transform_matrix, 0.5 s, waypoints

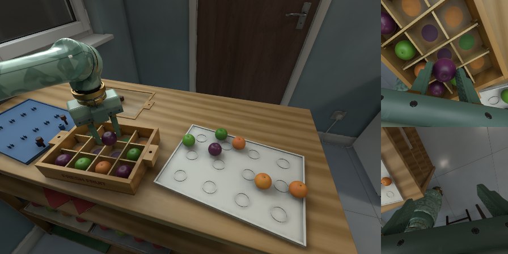R 542 -384 303, 0 0 -100, 0 -100 0, 110. L 431 407 99, 0 0 -100, 86 -51 0, 41. Base. Head 26 41. Camera 198 37 456, 68 33 -66, 44 -90 0
right matrix: 1.000 0.000 -0.001 0.542 0.000 -1.000 0.000 -0.384 -0.001 0.000 -1.000 0.303; gripper: 0.110
left matrix: 0.511 0.860 0.003 0.431 0.860 -0.511 -0.004 0.407 -0.002 0.005 -1.000 0.099; gripper: 0.041
base: 0.000 0.000 0.000
head: 0.455 0.718

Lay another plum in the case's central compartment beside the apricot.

right matrix: 1.000 0.000 0.000 0.542 0.000 -1.000 0.000 -0.384 0.000 0.000 -1.000 0.303
left matrix: 0.511 0.860 0.003 0.430 0.860 -0.511 -0.004 0.406 -0.002 0.004 -1.000 0.058; gripper: 0.040
